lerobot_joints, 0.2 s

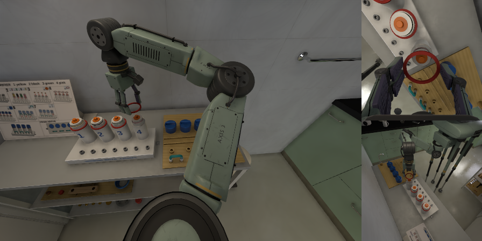R joints 34 113 -72 99 116 -103 11, 658 161 236, 0 0 -100, 87 -50 0, 66. Torso joints 616. Base. Head -5 45. Camera 237 -7 548, 71 -6 -71, -9 -100 0
{"j1.pos": 34.4, "j2.pos": 113.1, "j3.pos": -71.8, "j4.pos": 98.5, "j5.pos": 116.3, "j6.pos": -102.9, "j7.pos": 10.8, "grip.pos": 55, "t1.pos": 616.2, "forward.pos": 0.0, "left.pos": 0.0, "turn_left.pos": 0.0, "pan.pos": -5.0, "tilt.pos": 44.9}

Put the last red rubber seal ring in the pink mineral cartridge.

{"j1.pos": 34.1, "j2.pos": 112.4, "j3.pos": -72.7, "j4.pos": 98.8, "j5.pos": 115.8, "j6.pos": -102.8, "j7.pos": 10.9, "grip.pos": 47, "t1.pos": 616.1, "forward.pos": 0.0, "left.pos": -0.1, "turn_left.pos": 0.0, "pan.pos": -4.9, "tilt.pos": 44.9}
